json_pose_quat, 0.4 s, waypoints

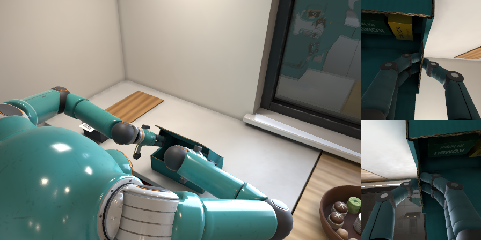R 486 -115 132, 78 -1 -62, 4 100 3, 2, tips 0 -12 145, 12 7 146, -12 8 146. L 490 100 131, 79 1 -61, -2 100 -1, 0, tips 0 8 145, 12 -6 147, -12 -7 146. Base. Camera -227 -480 847, 69 46 -56, 56 -83 1
{"right": {"position": [0.486, -0.115, 0.132], "rotation": [0.436, 0.023, 0.900, 0.004], "gripper": 0.002, "thumb": [0.000, -0.012, 0.145], "index": [0.012, 0.007, 0.146], "middle": [-0.012, 0.008, 0.146]}, "left": {"position": [0.490, 0.100, 0.131], "rotation": [0.440, -0.013, 0.898, -0.001], "gripper": 0.000, "thumb": [0.000, 0.008, 0.145], "index": [0.012, -0.006, 0.147], "middle": [-0.012, -0.007, 0.146]}, "base": [0.000, 0.000, 0.000]}

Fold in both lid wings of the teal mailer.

{"right": {"position": [0.487, -0.115, 0.131], "rotation": [0.435, 0.022, 0.900, 0.002], "gripper": 0.015, "thumb": [0.000, -0.017, 0.145], "index": [0.012, 0.015, 0.146], "middle": [-0.012, 0.016, 0.146]}, "left": {"position": [0.490, 0.100, 0.130], "thumb": [0.000, -0.011, 0.135], "index": [0.012, 0.007, 0.140], "middle": [-0.012, 0.006, 0.139]}}
